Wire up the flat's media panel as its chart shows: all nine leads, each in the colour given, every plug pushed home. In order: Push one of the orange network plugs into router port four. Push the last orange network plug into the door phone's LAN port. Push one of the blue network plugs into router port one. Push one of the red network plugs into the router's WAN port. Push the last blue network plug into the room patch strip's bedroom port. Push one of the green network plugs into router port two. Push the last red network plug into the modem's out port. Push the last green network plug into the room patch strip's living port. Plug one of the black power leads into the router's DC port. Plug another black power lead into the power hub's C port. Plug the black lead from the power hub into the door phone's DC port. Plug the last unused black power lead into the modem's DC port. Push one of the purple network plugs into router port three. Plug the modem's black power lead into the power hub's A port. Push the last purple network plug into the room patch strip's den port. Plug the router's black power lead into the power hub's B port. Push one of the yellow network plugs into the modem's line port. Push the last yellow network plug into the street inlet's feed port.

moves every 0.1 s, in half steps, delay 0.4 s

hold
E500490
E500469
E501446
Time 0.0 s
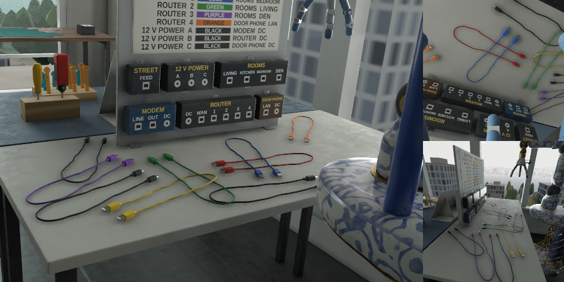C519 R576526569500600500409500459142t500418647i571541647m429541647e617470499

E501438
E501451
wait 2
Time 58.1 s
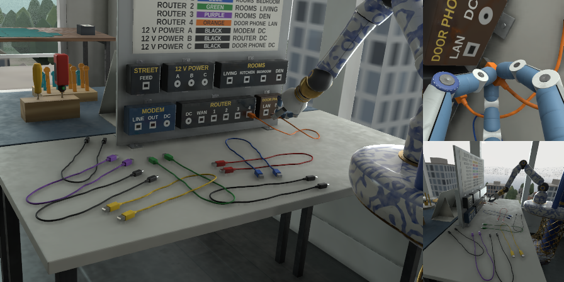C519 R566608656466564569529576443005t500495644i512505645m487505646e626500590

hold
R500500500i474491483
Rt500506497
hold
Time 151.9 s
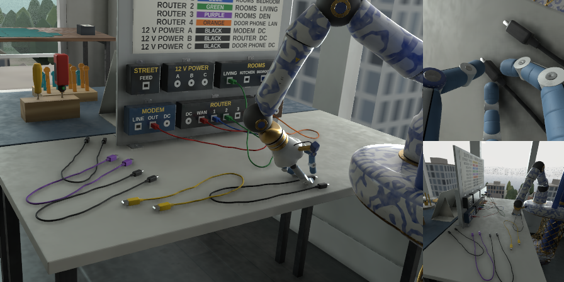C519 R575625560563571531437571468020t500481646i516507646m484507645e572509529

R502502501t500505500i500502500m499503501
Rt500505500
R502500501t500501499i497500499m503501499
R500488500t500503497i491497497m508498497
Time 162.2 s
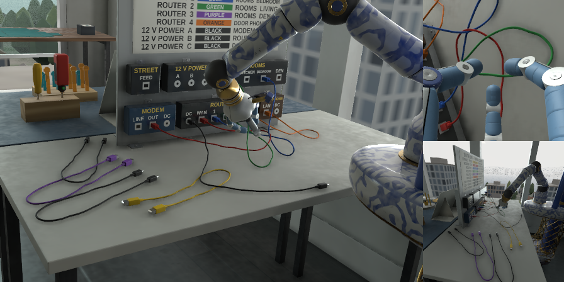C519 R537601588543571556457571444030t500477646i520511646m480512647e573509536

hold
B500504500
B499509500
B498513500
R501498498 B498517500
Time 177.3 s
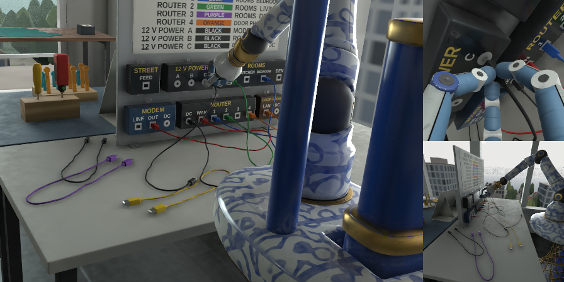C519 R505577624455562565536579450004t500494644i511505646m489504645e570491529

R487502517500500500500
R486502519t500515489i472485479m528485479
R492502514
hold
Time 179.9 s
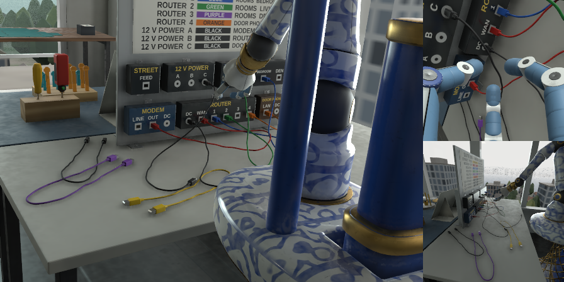C519 R515577588474564573521577440029t500478646i519511647m480511646e562474501

R433538409494540498500
R433538409494538498500
R433536411494536500500
R433536411496534501500
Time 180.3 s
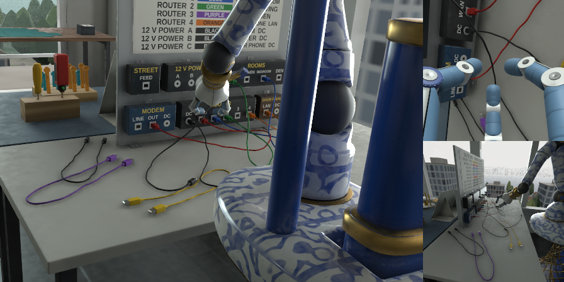C519 R503584569497566575502575434029t500477647i519511647m480511646e548476504

R434536414496528501500
R444532423498522499500e421556506
R454526436498516499500
R466520454498508501500
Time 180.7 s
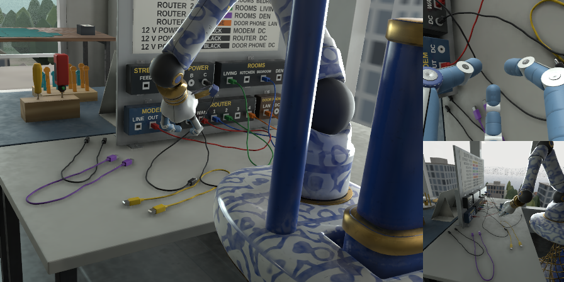C519 R489593549518569570482572433029t500477647i519511647m480511646e528486514

R478512470
R489504486
R497502497500500500500
hold
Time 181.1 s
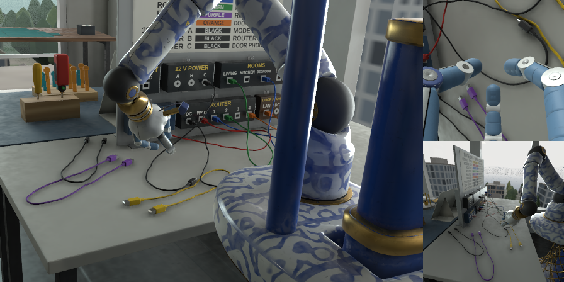C519 R477600531531570564470571436029t500477647i519511647m480511646e511499515

hold
hold
B499494500
B497483500
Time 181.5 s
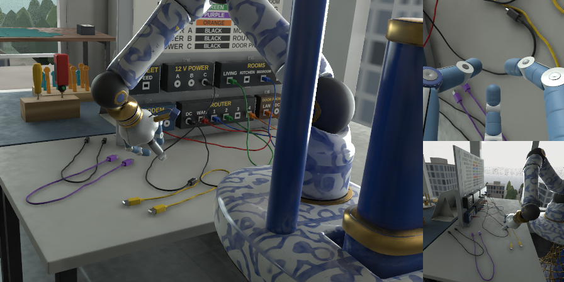C519 R474601527531570564469571437029t500477647i519511647m480511646e507501514

B495471500
B494462500
B493456500
B492453500
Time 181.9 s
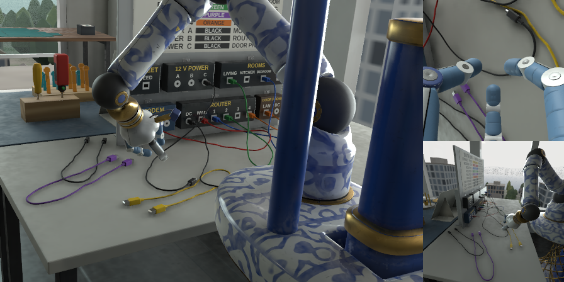C519 R475602528531570564470571437029t500477647i519511647m480511646e508501514

B491453500
B492455500
B494462500
B495471500
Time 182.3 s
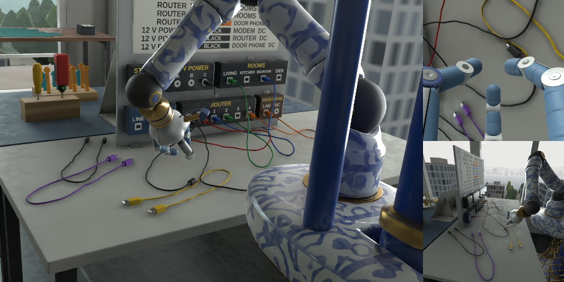C519 R493601533531570564469571437029t500477647i519511647m480511646e523501518

B497482500
hold
hold
hold
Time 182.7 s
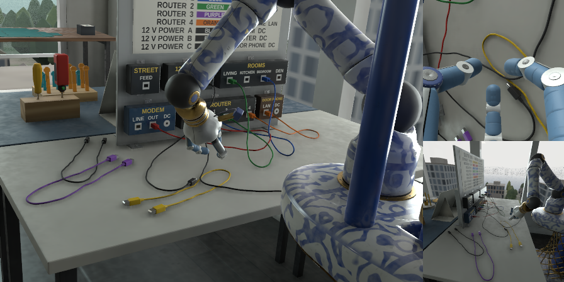C519 R511601538531571564469571436029t500477647i519511647m480511646e542501523

hold
hold
hold
R481516492
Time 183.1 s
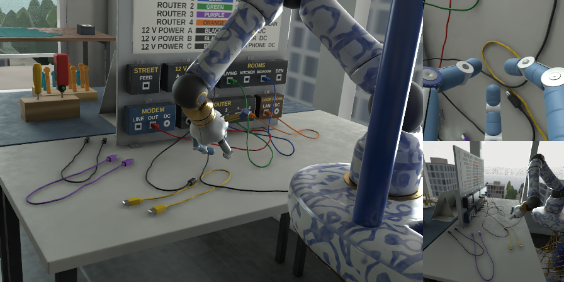C519 R513601539531570564469571436029t500477647i519511647m480511646e547501525

R463534485
R449546481
R446548478
R455540482
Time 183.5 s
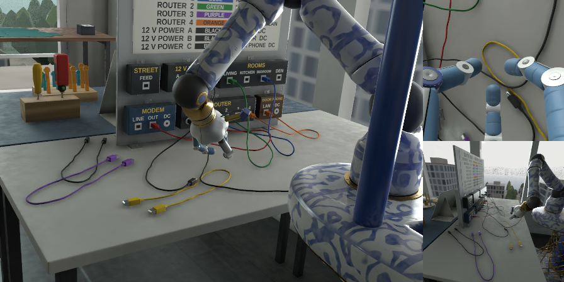C519 R513602538531571564469571437029t500477647i519511647m480511646e547501525

R470526489
R487512494
hold
R500500500
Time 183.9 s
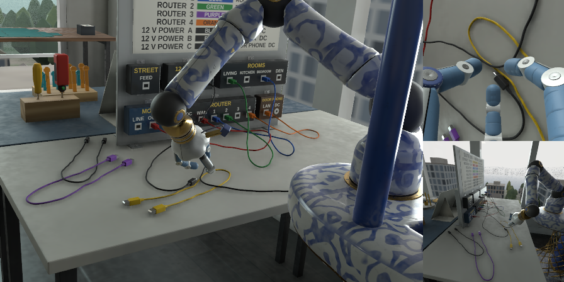C519 R502612534532570564470571437029t500477647i519511647m480511646e536512523

hold
R498500499
R490502499
R480506496
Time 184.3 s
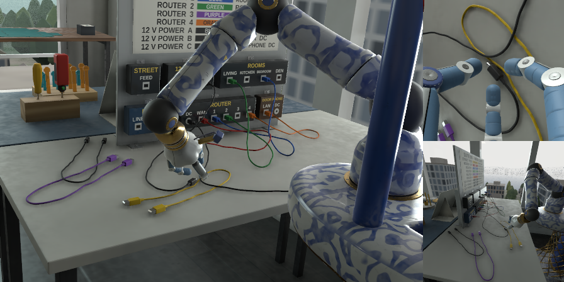C519 R499614533531570564470571437029t500477647i519511647m480511646e533516521

R467510492
R455512491499498502500
R451516490
R455516491500498500500e476540489
R462518493
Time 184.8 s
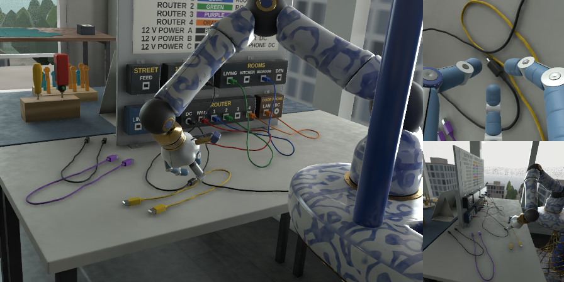C519 R496615532531570564469571437029t500477647i519511647m480511646e532517521

R472522496
R484520497
R494516498
R500512500
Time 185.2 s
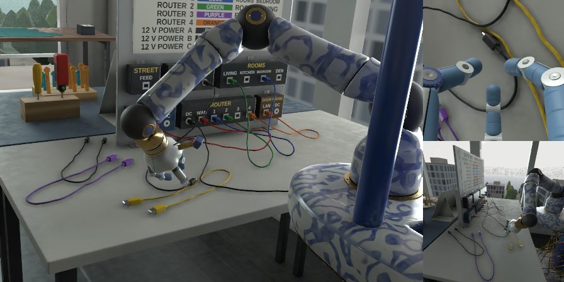C519 R486618530531571564470571436029t500477647i519511647m480511646e526525518

R502508501
R506504502
R509502505m500502501
R512502508
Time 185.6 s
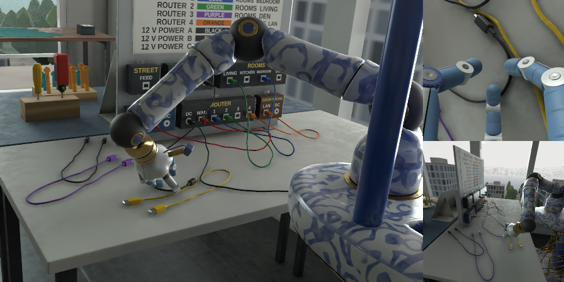C519 R482622529530571564470571436029t500477647i519511647m480511646e524530516

R516502509m500503501
R518502510
R518502510m500504501
R519502512
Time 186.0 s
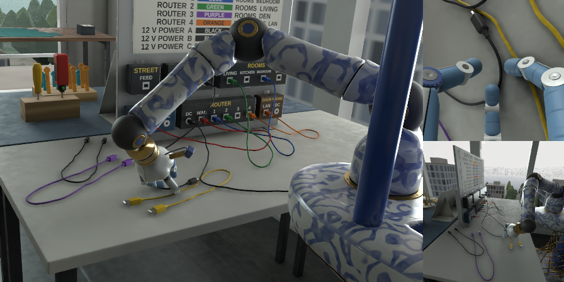C519 R483623530530571564470571436029t500477647i519511647m480509646e524530516

R519502512m501505501
R517502511
R517502511
R519502512
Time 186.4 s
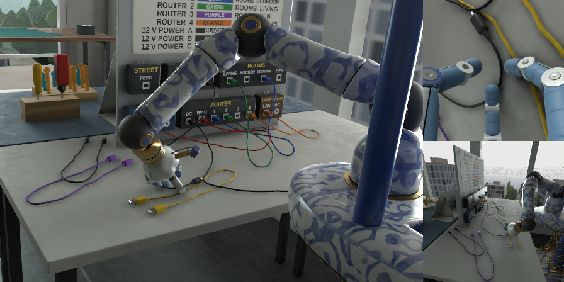C519 R486623531529571564470571436029t500477647i519511647m480510646e525528518

R519504512
R518504510m501505502
R517504511i501500500
R519504514m501505501
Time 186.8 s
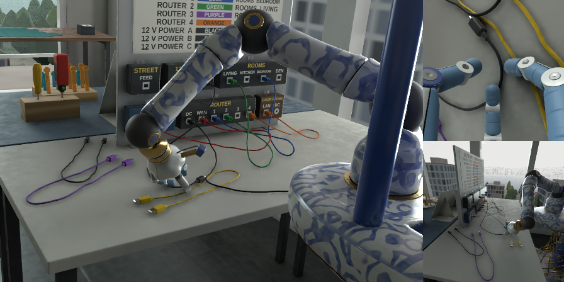C519 R489623533529571564470571436029t500477647i519511647m480510646e527526520

R519504514
R517504513
R513504512
R508508509
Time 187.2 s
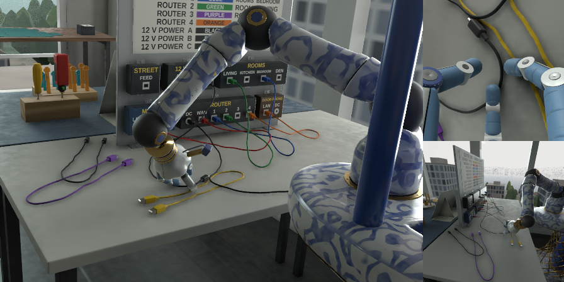C519 R493623535529571564470571436029t500477647i519511647m480511647e529524522

R502510507m500505501
hold
hold
R505508506i499501500m498507502
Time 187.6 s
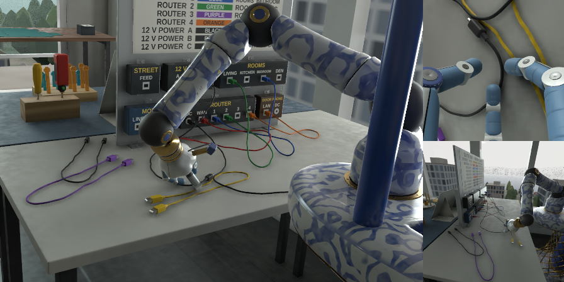C519 R495623537529571564470571436029t500477647i520511647m481511647e530523523

hold
Ri499502500m497507502
R503512503
R503514503m497508503
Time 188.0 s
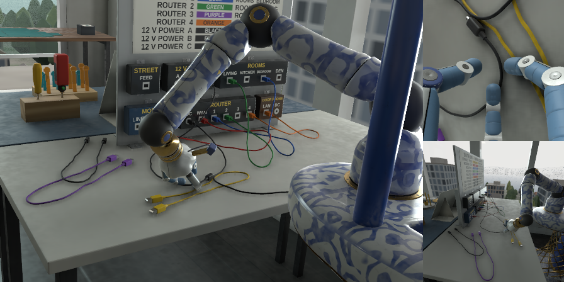C519 R495624538529571564470571436028t500477647i520510647m482510646e530523523

R505514506
R505512506i500504501m496510504
Rm496511504
Ri500505501m496512504
Rm495512504
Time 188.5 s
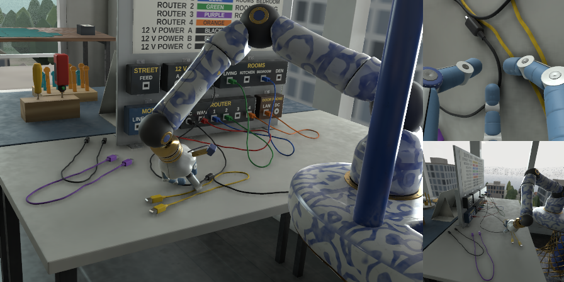C519 R495624538529571564470571436027t500477647i520509646m482509645e530524523

R505516506i500506502m495513504
R505520506
Ri500507502m495514504
Ri500509501m495516504
Rm495517504
Ri500510501m494517504
Ri500511502m494518504
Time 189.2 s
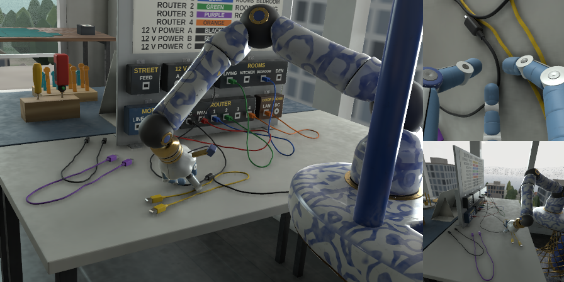C519 R495624537529571564469571436027t500477647i520508646m481508646e530524523

Rm494519504
Ri500512502
Ri500512502m495520504
R504522507i500513502m495520504
R504526507m495521504
Ri500514502
Rm495523504
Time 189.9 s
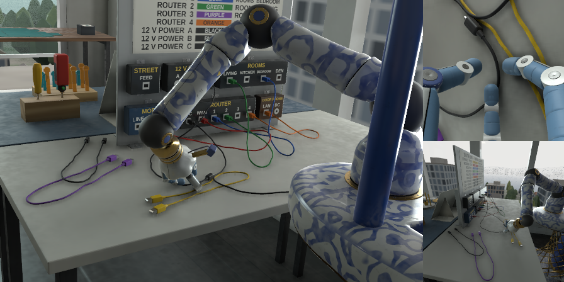C519 R495624537529571564469571436028t500477647i519509646m480508646e530524523

Ri500516503
Rm494524505
Ri500517503
R506520508m494525504
R509512511i500518503m494526504
R512506516499502498500i500518502
R517502520m495524503
R522506523499504498500m495520503
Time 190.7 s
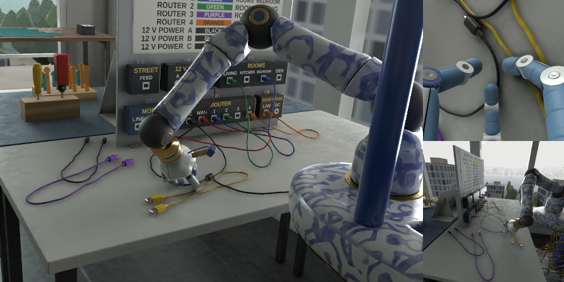C519 R495624537529571565469571436028t500477647i520508646m480508646e529524523

R527512527i502507501m497517502
R531516528499504496500i504503501m497511502
R531516528i505501502m497509502
R531516528502504494500i506499502m497508502
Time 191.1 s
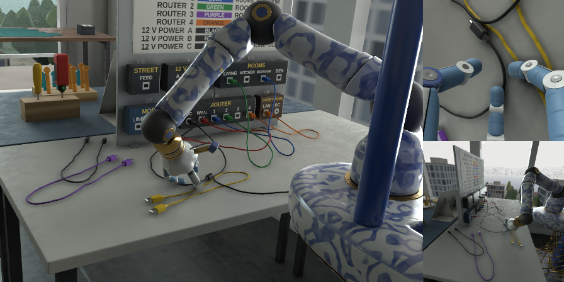C519 R496622539529571564469570436035t500477647i518519647m479519648e531521524

R532514526i506498502m498506502e509508519
R529514523501504496500i505498501m498506502
R525512520i504498500m498505501
R520512516i503498500m499507501
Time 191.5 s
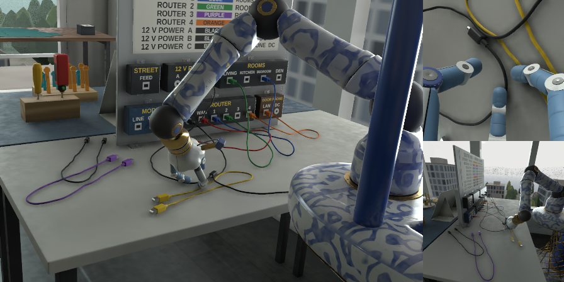C519 R501622543529572563467569436037t500477647i516522647m480521648e535519527

R515510513i502497500m499506501
R507510511i501497500m499506501
R502510509i501497500m499505502
R500512506i499497500m498504502
